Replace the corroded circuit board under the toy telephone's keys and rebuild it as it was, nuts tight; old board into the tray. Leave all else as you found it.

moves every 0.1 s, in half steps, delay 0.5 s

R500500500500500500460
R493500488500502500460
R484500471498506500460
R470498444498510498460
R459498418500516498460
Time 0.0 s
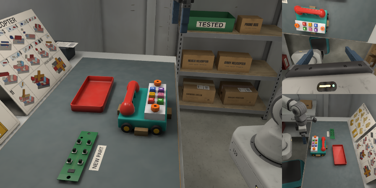C529 R532548444500600501490499599110e608486390

R450500403500518500460
R450500401500518500460
R457500419500516500464
R468500442498512500500
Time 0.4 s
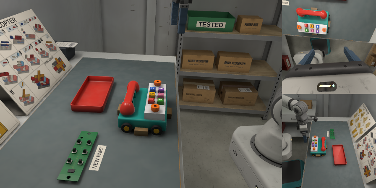C529 R530548439500600500493500600095e608486390

R484500467
R493500486
hold
hold
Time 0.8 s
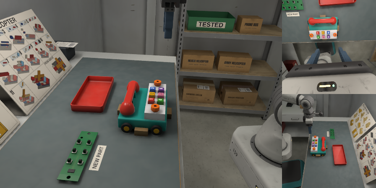C529 R519548418501600501507499600055e606486389

R500502502500504500500
R501510508502524502500
R501522516502548502500
R502536524500578500500
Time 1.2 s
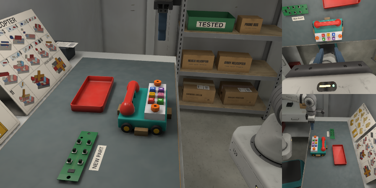C529 R517548414501600500509500600037e605486389

R500548530500600500500
R500554534500612500500
R500552534500614500500
R500552534500614500500
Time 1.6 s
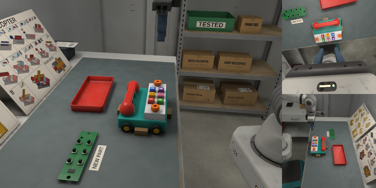C529 R517550415500600500521500598037e605486389

R500552534502614500500
R502552534502614500500
R502554532500614500500
R500554528500614500500
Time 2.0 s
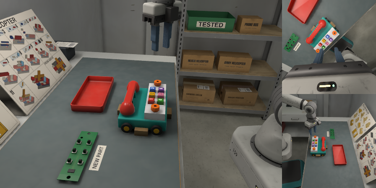C529 R517560421500600500581500559037e603487391

R499554522502616500500
R501558516502616500500
R501558510500612500500
R500556506500606500500
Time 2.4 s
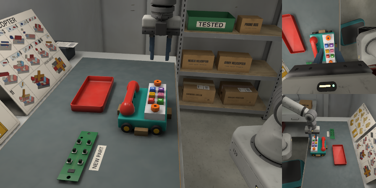C529 R517571429500600500598500479037e599487393

R500552502502598500500
R500542500502578500500
R500530500500556500500
R502516500500532500500
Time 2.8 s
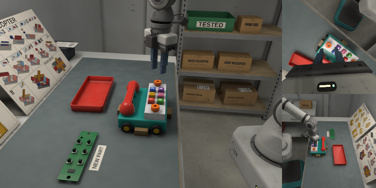C529 R517583433500600500550500413037e594488396

hold
hold
hold
R500500500500500500480
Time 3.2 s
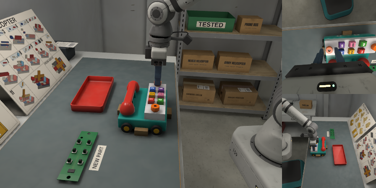C529 R517593433500600500488500401037e589489398

hold
R500498498
hold
hold
hold
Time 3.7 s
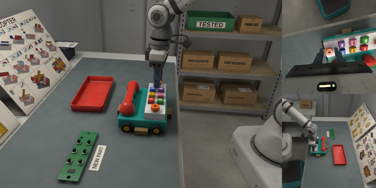C529 R517595433500600500478500402037e588489399

R500498500500490500500
R500498500500450500490
R500498500498406500500
R500498500498384500500
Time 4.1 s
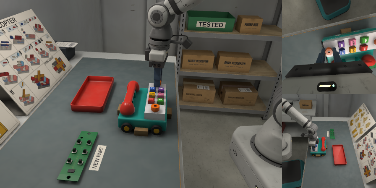C529 R517595433500600500478500402024e588489398

R500498500498378502500
R500498498498378500500
R500498498498378500500
R500498500498378500500
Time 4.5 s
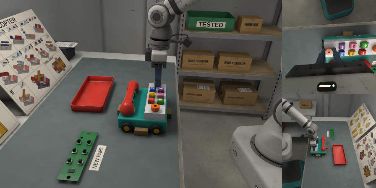C529 R517595433500600500503500400024e588489398

R500498500498378500500
R500498500498378500500
R500498500500378500500
R500498500500378500500
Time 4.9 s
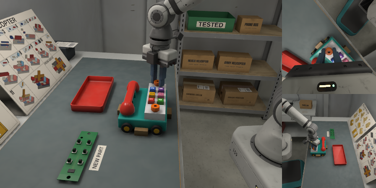C529 R517595433500600500579500439024e588489398

R502498500498378500500
R500498500498376500500
R500498500498376500500
R500498500498378500500
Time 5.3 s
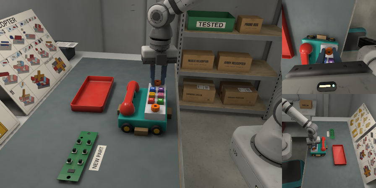C529 R517595433500600500597500523024e588489399

R500498500498378502500
R500498500498378502500
R502498500498378500500
R502498500500378500500
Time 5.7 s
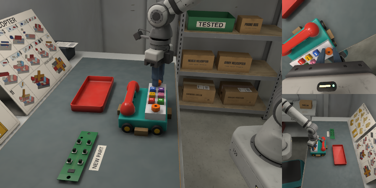C529 R517595433500600500542500591024e588489399

R500498500500378500500
R500498500498378500500
R500498498498378500500
R500498498500378500500
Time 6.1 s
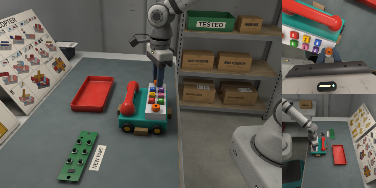C529 R517594433500600500456500590024e588489398

R500498500500378500500
R500498500500378500500
R500498500498386500500
R502498500498426500500
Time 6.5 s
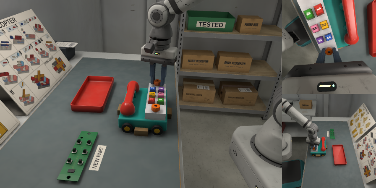C529 R517594433500600500401500511024e588489398

hold
hold
hold
R500498500500500500510
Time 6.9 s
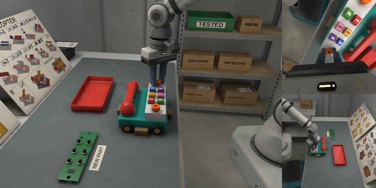C529 R517594433500600500421500439024e588489398

R500498500500500502507
hold
hold
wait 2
R500500500500526498500
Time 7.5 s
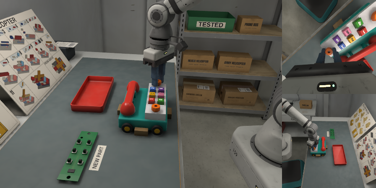C529 R517594433500600500436500423024e588489398

R500500500500574498500
R500500500500608500500
R500500500500620500500
R500500500500622500500
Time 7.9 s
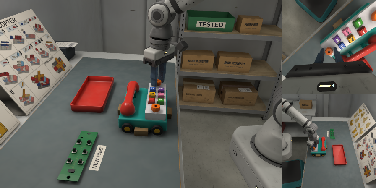C529 R517594433499600500436500423031e589489398

R500500500500622500500
R500500500500622500500
R500500500500622498500
R500500500500622498500
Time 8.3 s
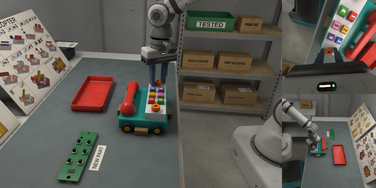C529 R517594433500600500405500469031e589489398

R500500500500622498500
R500498500502622500500
R500500500502622500500
R500500500500622500500
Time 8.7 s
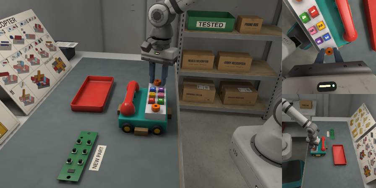C529 R517594433499600500416500555031e589489398

R500500500500622500500
R500500500500622500500
R500500498500622500500
R500500500500624500500
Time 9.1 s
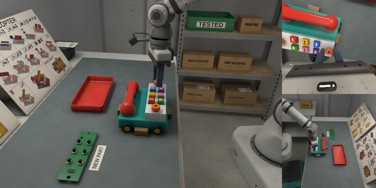C529 R517594433500600501490499600031e589489398

R500500500500622500500
R500498500500622500500
R502498500500622500500
R500500500500596500500
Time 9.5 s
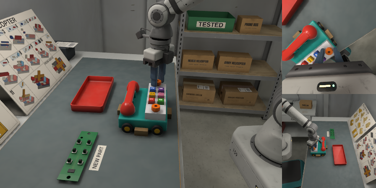C529 R517594433500600500571500570031e589489398

R500500500500548500500
hold
hold
R500500500500500500488
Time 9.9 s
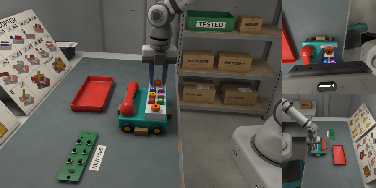C529 R517594433500600500599500488031e589489398

hold
hold
hold
R500500500500492500500
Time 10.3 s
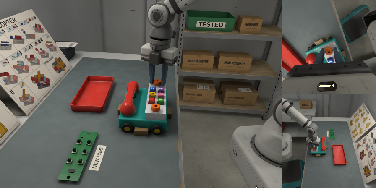C529 R517594433500600500590500457031e589489398

R500500500498450500492
R500500500498404500500
R500500500500382500500
R500500500500378500500
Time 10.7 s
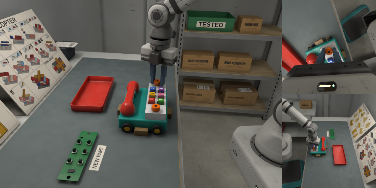C529 R517594433500600500590500457025e589489398

R500500500500378500500
R500500500500378500500
R500500500498378500500
R500500500498378500500
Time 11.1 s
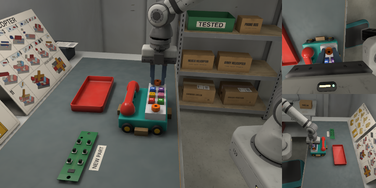C529 R517594433500600500600500502024e589489398

R500500500498378502500
R500500500498378502500
R500500500498378500500
R500500500500378500500
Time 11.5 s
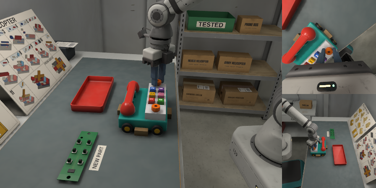C529 R517594433500600500552500585024e588489398

R500500500498378500500
R500500500498378500500
R500500500498378500500
R500500500498378500500
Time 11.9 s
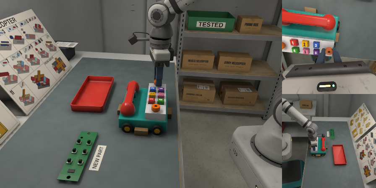C529 R517594433500600500477500597024e589489398

R500500498498378500500
R500500498498378500500
R500500500498378500500
R500500500498386502500
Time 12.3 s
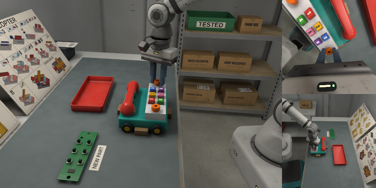C529 R517594433500600500410500543024e589489398

R500500500500428502500
R500500500500472500500
hold
hold
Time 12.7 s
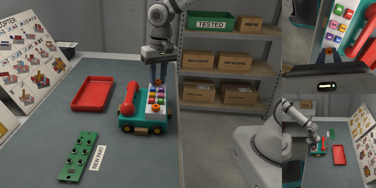C529 R517594433500600500415500447024e588489398

R500500500500500500510
R500500500500500500507
hold
hold
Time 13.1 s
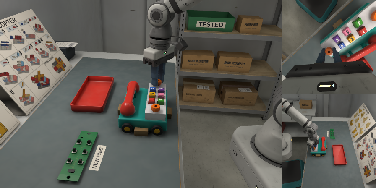C529 R517594433500600500436500423024e589489398

R500500500500508500500
R500500500500550500500
R500498500500594500500
R500498500500618500500
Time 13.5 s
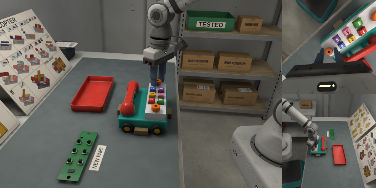C529 R517594433500600500437500423031e588489398

R500500500500622500500
R500500500500622500500
R500500500500622498500
R502500500500622498500
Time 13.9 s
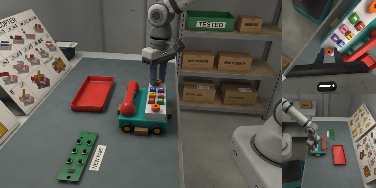C529 R517594433500600500414500449031e589489398

R500500500502622498500
R500498500502622500500
R500500500500622500500
R500500500500622500500
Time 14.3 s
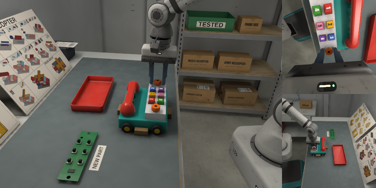C529 R517594433499600500403500525031e589489398

R500500500500622498500
R500500500500622498500
R500500500500622500500
R500500500500622500500
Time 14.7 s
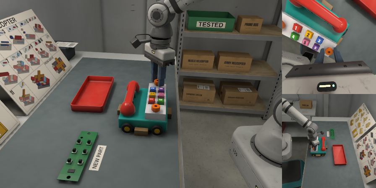C529 R517594433500600500458500591031e589489398

R500498500500622500500
R500500500500622498500
R500500500500622498500
R500500500502622500500
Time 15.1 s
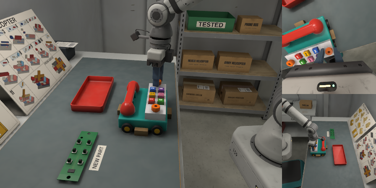C529 R517594433500600500545500589031e589489398

R500500500502614500500
R502500500500572500500
R500500500500528500500
hold
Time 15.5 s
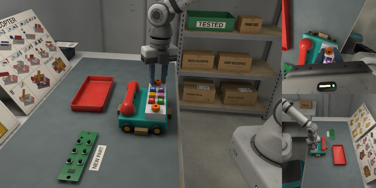C529 R517594433500600500598500521031e589489398

hold
R500500500500498500488
hold
hold
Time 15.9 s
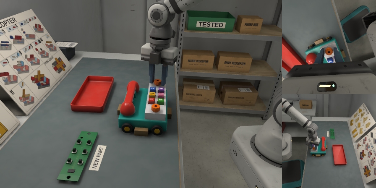C529 R517594433500600500590500457031e589489398

hold
R500498500500492500500
R500498500500452500492
R500498500498406500500
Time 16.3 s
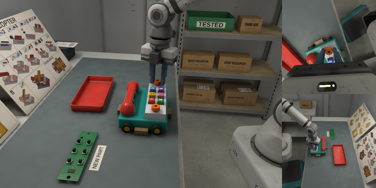C529 R517594433500600500590500457025e589489398

R500498500498382500500
R500498500500378500500
R500498500500378502500
R500498500498378502500
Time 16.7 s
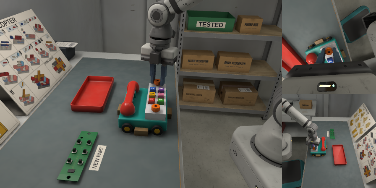C529 R517594433500600500595500470024e589489398

R500498500498378500500
R500498500498378500500
R500498500498378500500
R500498500498378502500
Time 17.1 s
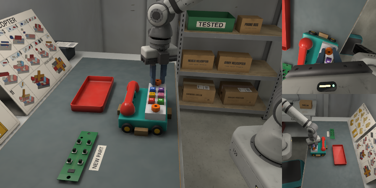C529 R517594433500600500584500554024e589489398

R500498500498378502500
R502498500498378500500
R502498500500378500500
R500498500500378500500
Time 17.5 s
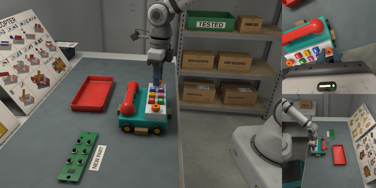C529 R517594433500600500522500598024e589489398

R500498500498378500500
R500498500498378500500
R500500500498378502500
R500500500500378502500
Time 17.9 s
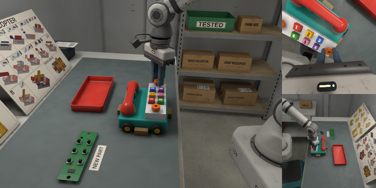C529 R517594433500600500429500571024e589489398

R500498500500378500500
R500498500500386500500
R500500500498426502500
hold
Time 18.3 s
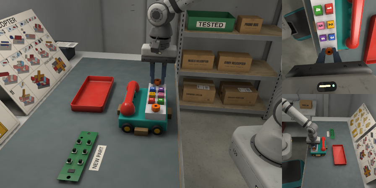C529 R517594433500600500400500500024e589489398

R502500498500496500500
hold
hold
R500500500
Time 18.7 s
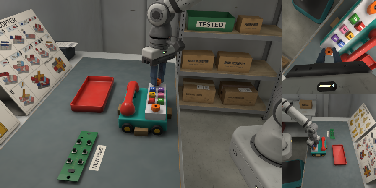C529 R517594433500600500435500424024e589489398

R500500500500500500510
R500500500500500500507
hold
hold
R500498500500508500500
